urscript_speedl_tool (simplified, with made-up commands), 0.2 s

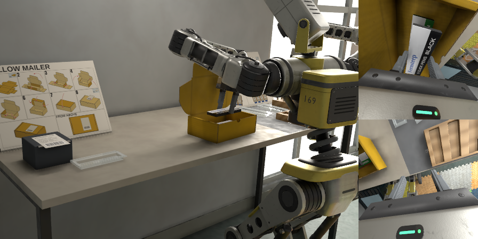R 507 252 1680, -9 99 14, 83 0 56, 65. L 198 374 1570, -18 97 -16, 68 0 -73, 50. Base. Camera 474, 1 26 97, 100 -4 0

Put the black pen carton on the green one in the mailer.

right: speedl(in_tool([0.000, 0.000, 0.000, 0.00, 0.00, 0.00]), a=5)
right: rq_move(104)
left: speedl(in_tool([0.032, -0.018, 0.123, -0.03, -0.03, -0.04]), a=5)
left: rq_move(161)
set_base([0.000, 0.000, 0.00])
